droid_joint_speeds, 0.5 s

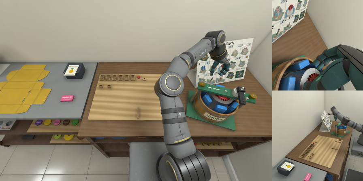R joints -18 66 -91 68 40 75 31, 493 -281 1080, -20 1 -98, 7 -100 -3, 38, tips 13 14 105, 20 65 105, 6 65 105. Torso joints 579. Base. Head 0 52. Camera 15 159 1544, 61 0 -79, 0 -100 0

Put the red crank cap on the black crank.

[-0.37, 0.00, 0.17, 0.10, 0.14, -0.29, -0.23, 0.53, 0.000, 0.000, 0.000, 0.000, 0.000, 0.000, 0.000, 0.000, 0.000, -0.002, 0.000, 0.000, 0.000, 0.00, 0.00]
